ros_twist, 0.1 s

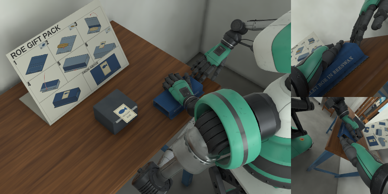R 488 -78 810, -1 10 -99, -26 96 10, 22, tips 55 104 74, 26 143 97, 0 139 115, -18 145 97, -40 123 85. L 474 98 807, 58 3 -81, -81 -5 -58, 0, tips 66 -95 80, 23 -80 105, 5 -84 111, -14 -78 106, -32 -68 91. Base. Camera -379 595 1953, 59 -25 -77, -40 -92 -1

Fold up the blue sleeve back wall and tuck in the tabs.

right_twist: {linear: {x: 0.052, y: -0.111, z: 0.023}, angular: {x: 0.00, y: 0.00, z: 0.00}}
right_gripper: {position: 0.018}
right_thumb: {thumb_x: 0.000, thumb_y: 0.000, thumb_z: 0.000}
right_index: {index_x: 0.000, index_y: 0.000, index_z: 0.000}
right_middle: {middle_x: -0.005, middle_y: 0.055, middle_z: -0.027}
right_ring: {ring_x: 0.000, ring_y: 0.000, ring_z: 0.000}
right_little: {little_x: 0.000, little_y: 0.000, little_z: 0.000}
left_twist: {linear: {x: 0.008, y: 0.007, z: 0.005}, angular: {x: 0.00, y: 0.00, z: 0.00}}
left_gripper: {position: 0.000}
left_thumb: {thumb_x: 0.000, thumb_y: 0.000, thumb_z: 0.000}
left_index: {index_x: 0.000, index_y: 0.000, index_z: 0.000}
left_middle: {middle_x: 0.000, middle_y: 0.000, middle_z: 0.000}
left_ring: {ring_x: 0.000, ring_y: 0.000, ring_z: 0.000}
left_little: {little_x: 0.000, little_y: 0.000, little_z: 0.000}
cmd_vel: {linear: {x: 0.000, y: 0.000}, angular: {z: 0.00}}
